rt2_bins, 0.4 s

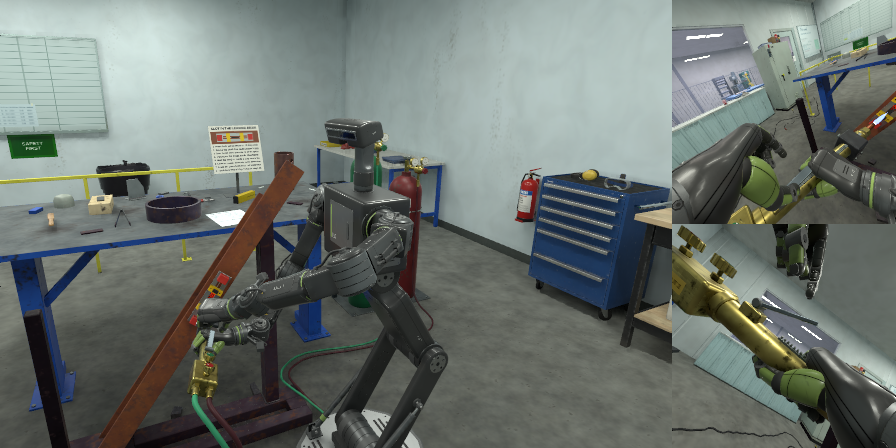R 592 -9 830, 81 8 -58, 58 0 81, 0, tips 76 59 100, 20 34 82, 6 28 75, -8 25 73, -19 25 74. L 533 60 968, 7 -47 -88, -78 52 -34, 25, tips 15 -19 125, 15 -75 126, 6 -43 74, -10 -40 66, -22 -39 59. Base. Camera 700 1199 1606, -42 -86 -29, -90 43 1

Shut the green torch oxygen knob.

0 136 154 130 128 128 128 255 128 128 128 128 128 128 128 128 128 128 128 128 128 128 128 142 155 133 126 131 117 188 128 128 128 128 128 128 128 128 128 128 128 128 128 128 128 128 128 128
